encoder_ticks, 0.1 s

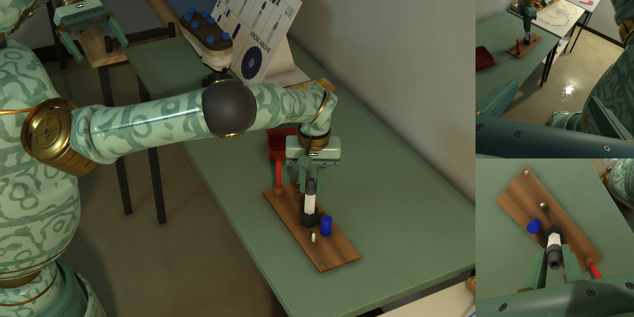R joints -38 127 22 87 138 -71 -10, 516 -454 117, 0 0 -100, -67 74 0, 24. L joints 79 48 -42 134 -92 78 -29, 353 51 325, -6 -83 -55, -100 4 5, 110. Torso joints 252. Camera -307 -1134 1027, 53 58 -62, 73 -69 -3
1611,3491,2301,3041,3615,1242,1930,24,2943,2593,1566,3574,1007,2939,1716,110,252

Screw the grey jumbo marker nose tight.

1610,3491,2303,3039,3616,1240,1925,37,2943,2593,1566,3574,1007,2939,1716,110,252
